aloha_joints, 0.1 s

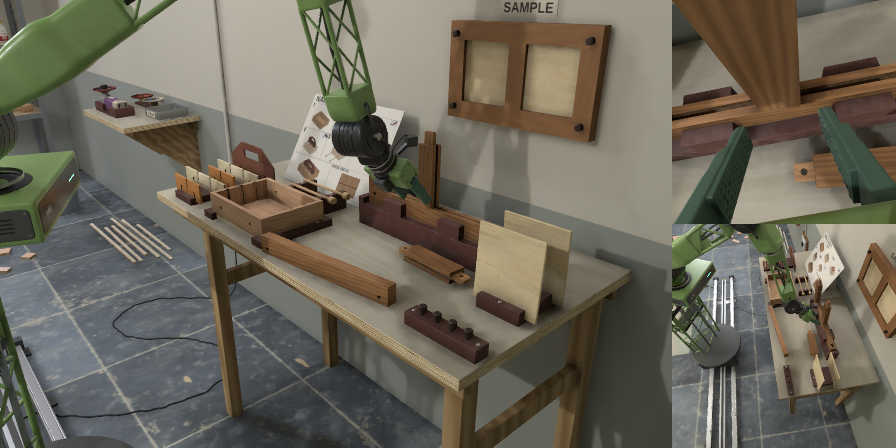R joints 2 54 113 -36 -31 7, 948 42 136, 62 28 -73, 47 -88 6, 62. Torso joints 816. Base. Camera 512 -1160 609, 18 90 -39, 98 -21 -3
[0.034, 0.936, 1.965, -0.620, -0.545, 0.115, 0.60, 0.816, 0.000, 0.000, 0.000]

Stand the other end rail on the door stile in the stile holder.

[0.035, 0.916, 1.973, -0.591, -0.463, -0.031, 0.60, 0.816, 0.000, 0.000, 0.000]
